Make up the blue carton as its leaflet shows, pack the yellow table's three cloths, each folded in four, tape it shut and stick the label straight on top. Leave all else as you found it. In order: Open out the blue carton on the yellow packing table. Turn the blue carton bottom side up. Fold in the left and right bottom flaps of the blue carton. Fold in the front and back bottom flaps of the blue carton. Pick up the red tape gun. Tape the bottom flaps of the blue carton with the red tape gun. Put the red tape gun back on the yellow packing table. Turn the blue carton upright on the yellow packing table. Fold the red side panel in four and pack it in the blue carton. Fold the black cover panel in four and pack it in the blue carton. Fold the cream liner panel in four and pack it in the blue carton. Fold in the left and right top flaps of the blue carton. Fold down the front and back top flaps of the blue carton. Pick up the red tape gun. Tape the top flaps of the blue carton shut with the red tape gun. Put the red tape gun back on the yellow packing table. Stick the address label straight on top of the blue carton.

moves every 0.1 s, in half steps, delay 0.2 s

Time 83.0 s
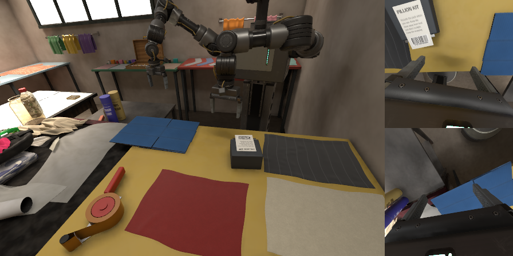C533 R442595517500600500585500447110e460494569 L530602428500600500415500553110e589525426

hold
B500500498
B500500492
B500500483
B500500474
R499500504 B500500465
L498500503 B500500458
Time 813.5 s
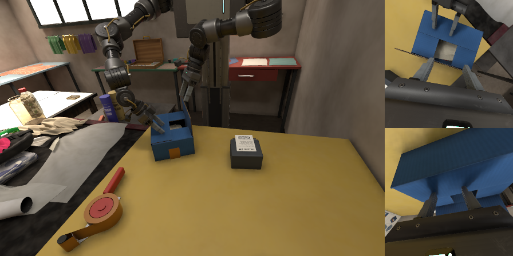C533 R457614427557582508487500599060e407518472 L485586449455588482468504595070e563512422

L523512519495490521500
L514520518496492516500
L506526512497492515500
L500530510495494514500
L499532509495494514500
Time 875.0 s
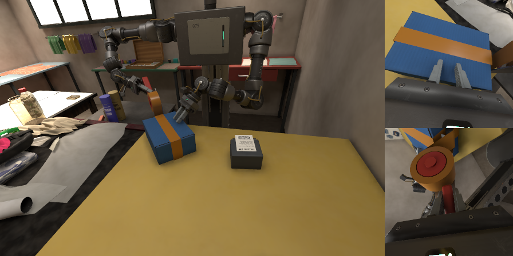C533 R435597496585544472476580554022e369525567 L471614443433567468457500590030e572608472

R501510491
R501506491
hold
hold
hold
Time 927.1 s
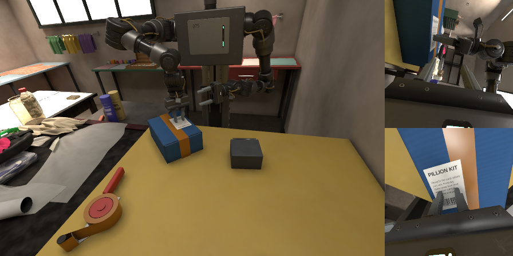C533 R475615444500600500409500459028e425514455 L501596465409507459493400497060e612610531

R500510500
R500508500
hold
hold
R500506500
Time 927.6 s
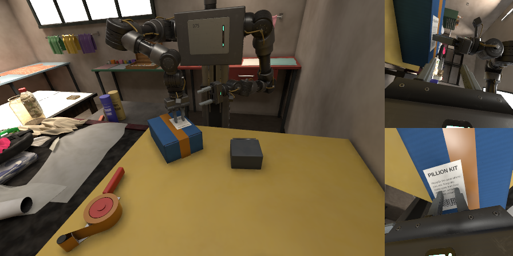C533 R475615444500600500409500459028e425514455 L501596465409507459493400497060e612610531

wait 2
R498494499
R496488499
R491484513
R485486531
R482492539
R480502535
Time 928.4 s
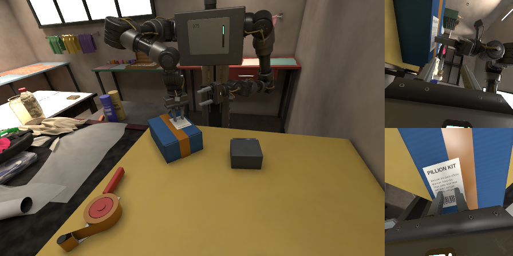C533 R474613446500600500409500459028e422512457 L501596465409507459493400497060e612610531

R486510522
R494512508
R502508501
hold
hold
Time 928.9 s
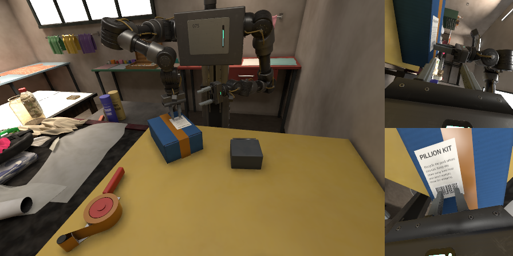C533 R471614451500600500409500459028e419514458 L501596465409508459493400497060e612610531

hold
hold
R500506500
R500512500
R500514500
R500512500
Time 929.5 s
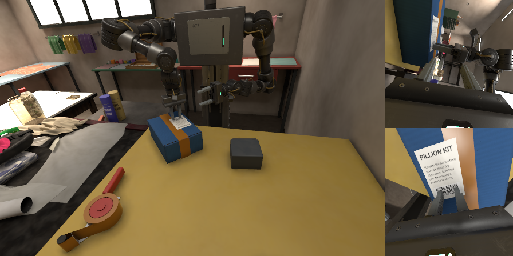C533 R471615451500600500409500459028e419515458 L501596465409507459493400497060e612610531

hold
R498510499
R498508499
R500506500
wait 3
R500480493 L510494490500500500540
R502454487500498500540 L518488481500500500540
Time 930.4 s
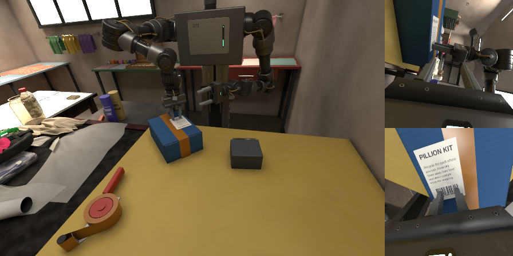C533 R471615451500600500409500459028e419515458 L501596465409507459493400497060e612610531

R506440475499498502540 L524484477500500500540
R509444467499500502540 L523486482500500500536
R510448458500500500540 L521486481
R508452454500500500540 L521486481
R508454451500500500540 L520486480
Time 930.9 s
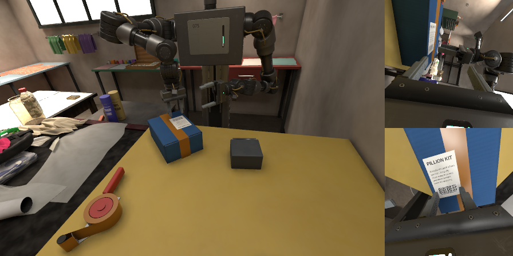C533 R472604445499600500409499458064e421505458 L506593461409508459493400497110e618610524

R509454450500500500540 L521488481
R511452451 L521486481
R511452451 L521486481
R511454451 L520486482
R509454453 L520486482
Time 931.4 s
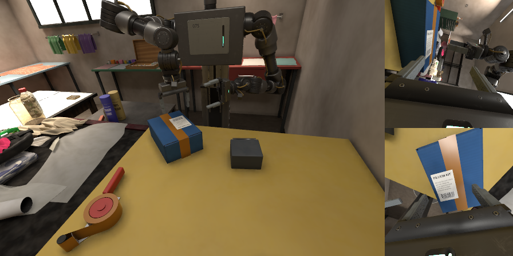C533 R475592433500600500409500458110e426497458 L511590456409508459493400497110e624609517

R508454451e533466499 L521486481
R508456454 L520486482
R507472470 L513492489
hold
hold
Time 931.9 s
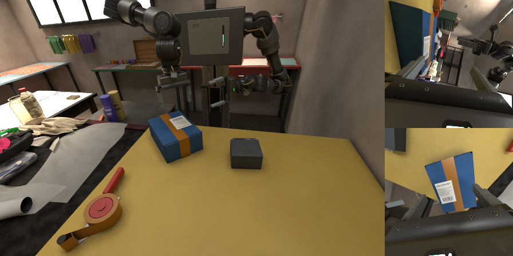C533 R477580421500600500409500458110e433490458 L517586451409508459493400497110e630606510

hold
L500500500
hold
hold
hold
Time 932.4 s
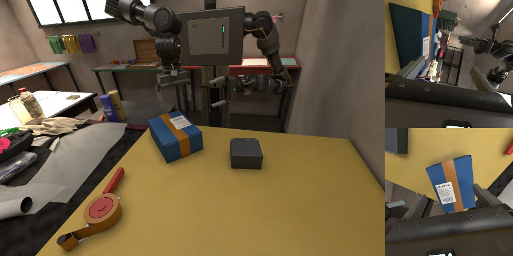C533 R477580421500600500409500458110e433490458 L516586451409508459493400497110e630606510

hold
hold
hold
hold
hold
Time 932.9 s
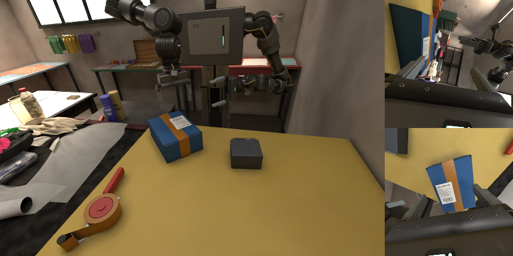C533 R477580421500600500409500458110e433490458 L517586451409508459493400497110e630606510

R500498500
hold
hold
hold
hold
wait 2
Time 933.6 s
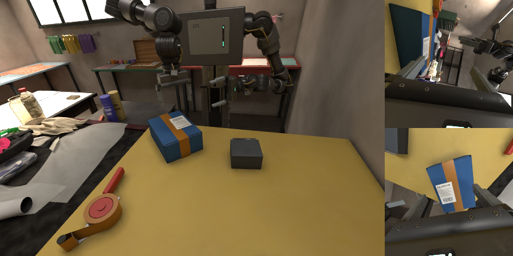C533 R477580420500600500409500458110e433490458 L517586451409508459493400497110e630606510

hold
hold
hold
hold
hold
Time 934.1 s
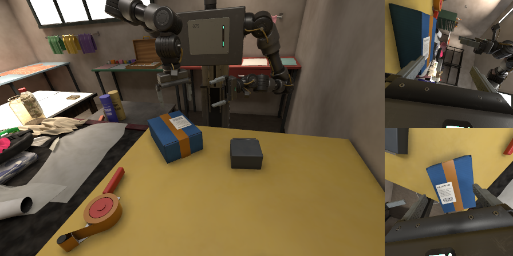C533 R477580421500600500409500458110e433490458 L517586451409508459493400497110e630606510

done
